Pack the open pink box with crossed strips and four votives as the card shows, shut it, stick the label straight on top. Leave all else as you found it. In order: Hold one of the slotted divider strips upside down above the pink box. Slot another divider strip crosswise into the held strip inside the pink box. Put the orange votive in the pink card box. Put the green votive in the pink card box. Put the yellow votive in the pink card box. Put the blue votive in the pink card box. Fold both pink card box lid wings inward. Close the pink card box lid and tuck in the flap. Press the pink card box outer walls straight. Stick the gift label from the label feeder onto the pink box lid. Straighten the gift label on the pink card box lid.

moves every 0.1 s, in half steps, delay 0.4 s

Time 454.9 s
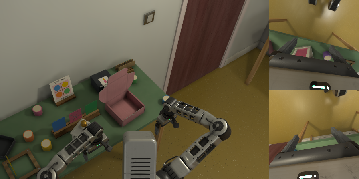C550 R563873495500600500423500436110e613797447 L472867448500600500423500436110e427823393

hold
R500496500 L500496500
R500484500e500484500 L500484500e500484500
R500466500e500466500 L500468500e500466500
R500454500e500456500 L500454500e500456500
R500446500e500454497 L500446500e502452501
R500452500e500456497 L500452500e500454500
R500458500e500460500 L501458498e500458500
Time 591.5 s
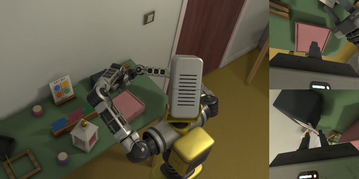C550 R481878576415550487546562436027e594833559 L499859545512599511571484568000e474782473

hold
R496504507501500498496
hold
R495504509502502501496
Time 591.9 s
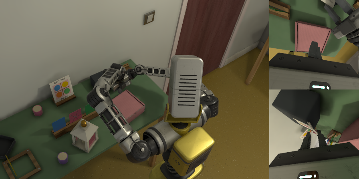C550 R481877575415551487546561436020e594833559 L499859545512599511571484568000e474782473

hold
R496506502500500500497
hold
R501500498500500500497
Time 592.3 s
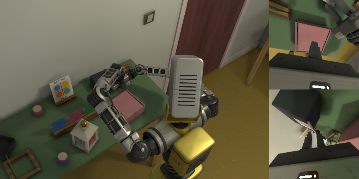C550 R481877575415551487547561436013e594832559 L499859545512599511571484568000e474782473

hold
R502504501500500500497
hold
hold
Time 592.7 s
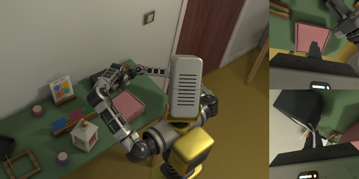C550 R481878576415550488546562436004e593833559 L499859545512599511571484568000e474782473

hold
R505510494
R505498494
R505482494
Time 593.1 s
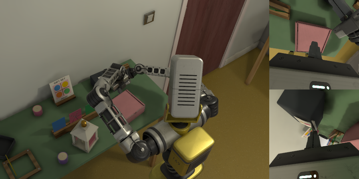C550 R480875577413548489543563436000e594833559 L499859545512599511571484568000e474782473

R503466497
R500450500
R498444499
R500448500
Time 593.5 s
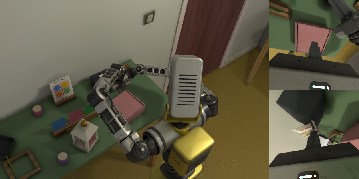C550 R481875576414550488545562436000e594831560 L499860545512599511571484568000e474783473

R500458500
R500476500
R500492500
hold
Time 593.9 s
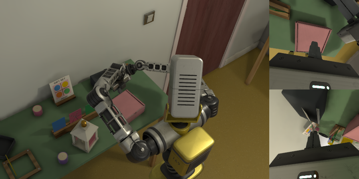C550 R481864576414550488545562436000e596823562 L499860545512599511571484568000e474782473

hold
R512502492502498501500
R528504479505496504500
R551504462508492507500
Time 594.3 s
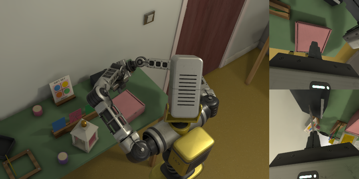C550 R481860576414550488546562436000e596821562 L499860545512599511571484568000e474782473

R570506446511490509500
R577508437512488510500
R575510430512488510500
R569510422512488510500
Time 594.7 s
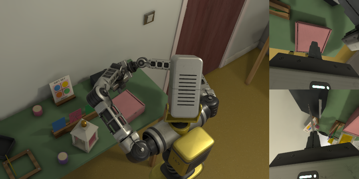C550 R485860573414549487546564438000e604822563 L499860545512599511571484568000e474783473

R559512419512490510500
R540508434509492508500
R522504453505494504500
R511504459502496501500
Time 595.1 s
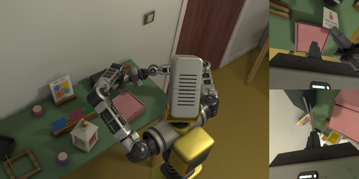C550 R501862559411544484545573448000e622821562 L499860545512599511571484568000e474783473

R513504461502496501500e471426509 Le500500500
R514502465503498503500e469426505
R511502465e475448502
R508504470
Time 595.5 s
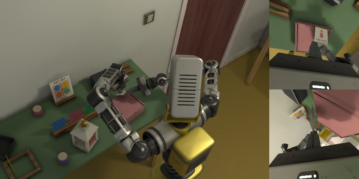C550 R509864546410540482544578455000e625814562 L499860545512599511571484568000e474783473

R504502483
hold
hold
R498502499
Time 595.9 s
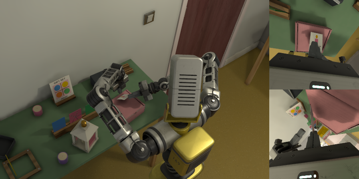C550 R512864538410539482543579456000e619802563 L499860545512599511571484568000e474783473

R498508499500498500500 L502508501497500500500
R500516500500496500500e514534502 L503514503496500502500
R503522500e513542500 L503518503496500505500
R504524498500498500500 L504522501495498506500
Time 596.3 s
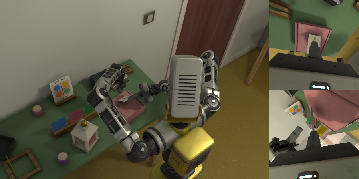C550 R512864537410539482543579456000e619801563 L499860545512599511571484568000e474783473

R504522495 L509546505491498511500
R505520497 L512570508487500515500
R504516498 L512568505488500514500
R501512498 L506552502493498508500
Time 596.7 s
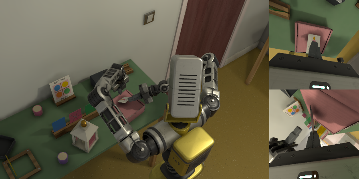C550 R512868537410539480544579457000e621809563 L500863546510599508571487569000e477784476

R500506497 L502538501
L500532500e495530506
L500526500
L501520498
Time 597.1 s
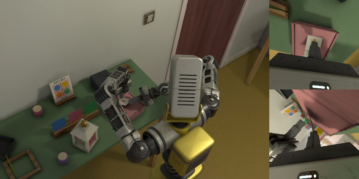C550 R513872536410539480544579458000e621812563 L502876547501600500571499570000e484792484

L500510500
hold
R503498497500498500500
hold
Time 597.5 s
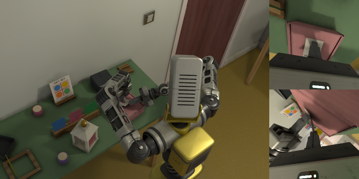C550 R513872536410539480544579458000e621812563 L502882547501600500571500570000e483796484

hold
R500496497500500500516
hold
hold
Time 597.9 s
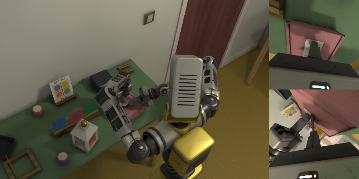C550 R513873536411540479545579458000e621812563 L502882547501600500571500570000e483796484

hold
R503500503
R512496505
R523490507
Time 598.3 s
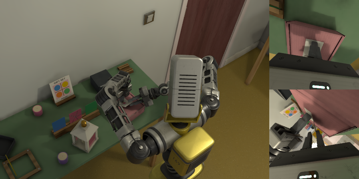C550 R513872536411540480545579458016e621811563 L502882547501600500571500570000e483796484

R533482507 L500500497
R536478510 L504496495
R538476511e581554467 L505490494
R544470516 L512488489
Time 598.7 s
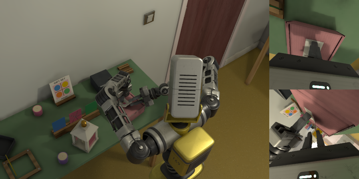C550 R515871536411540479545579458016e625812562 L502882547500600500571500570000e483796484

R557456525 L524496475
R563438528 L528506471
R565436529 L520514480
R556444527 L509514492
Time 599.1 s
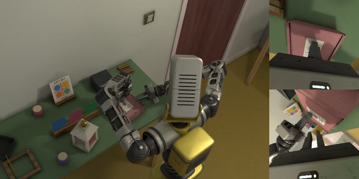C550 R523867539411540480545579457016e642820556 L503881545500600500571500570000e482794484

R538460520 L503510497
R522478511 L503504497
L505494494
R502498501 L513490485
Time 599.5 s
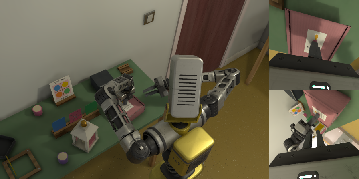C550 R537854545411540480545579458016e657816546 L508883541500600500571500570000e482793483

L524492475
L529502472
L520512480
L509516489
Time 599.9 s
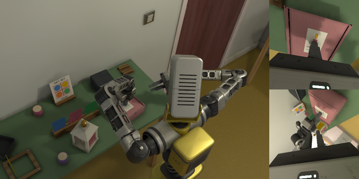C550 R542850547411540479545579458016e660815544 L509882540500600500571500570000e482791483

L503510497
L501502498
L501492498
L500474500498502499510
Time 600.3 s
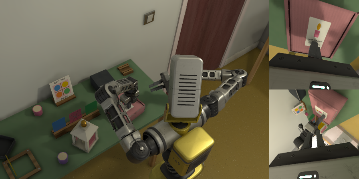C550 R542850547411540479545579458016e660815544 L513883535500600500571500570000e483789482

L492452506501500498507
L480440514504500495510
L462438523508500491500
L451438532510500488516
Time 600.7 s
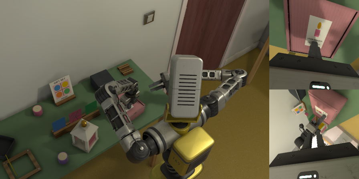C550 R542850547411540479545579458016e660815544 L514882535500600500571500570000e482788482

L447442534513500488500
L456452530512500489505
L469466521507500492500
R500500500 L481480513504500495500
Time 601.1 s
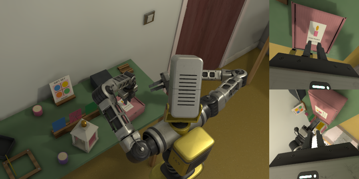C550 R542850547411540479545579458016e660815544 L508869539505600504571493570034e477784476

hold
hold
hold
hold
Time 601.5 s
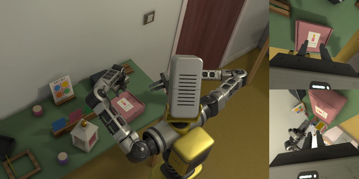C550 R542850547411540479545579458016e660815544 L499859544512599511570484569040e472784472

hold
hold
hold
hold
